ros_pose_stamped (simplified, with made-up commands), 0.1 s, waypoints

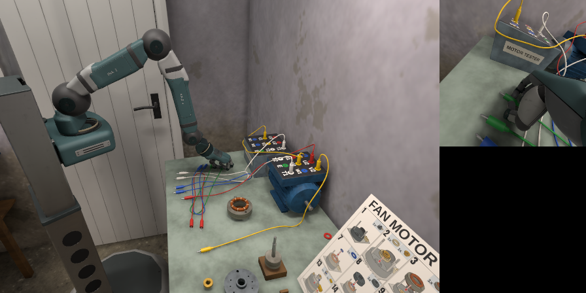R 520 -232 -4, 19 20 -96, 63 -77 -4, 1, tips 17 35 105, 18 58 107, 6 44 67. Base. Camera -112 -967 657, 56 67 -49, 75 -66 -3
pose: {position: {x: 0.5196, y: -0.2320, z: -0.0038}, orientation: {x: -0.934, y: -0.331, z: -0.122, w: 0.064}}
gripper: {position: 0.0012}
thumb: {thumb_x: 0.0175, thumb_y: 0.0347, thumb_z: 0.1053}
index: {index_x: 0.0184, index_y: 0.0582, index_z: 0.1071}
middle: {middle_x: 0.0062, middle_y: 0.0437, middle_z: 0.0666}
base: {forward: 0.0000, left: 0.0000, turn_left: 0.000}

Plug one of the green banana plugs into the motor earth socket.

pose: {position: {x: 0.5273, y: -0.2371, z: -0.0054}, orientation: {x: -0.942, y: -0.225, z: -0.244, w: 0.058}}
gripper: {position: 0.0022}
thumb: {thumb_x: 0.0185, thumb_y: 0.0341, thumb_z: 0.1060}
index: {index_x: 0.0185, index_y: 0.0593, index_z: 0.1075}
middle: {middle_x: 0.0062, middle_y: 0.0437, middle_z: 0.0715}
base: {forward: 0.0001, left: 0.0000, turn_left: 0.001}
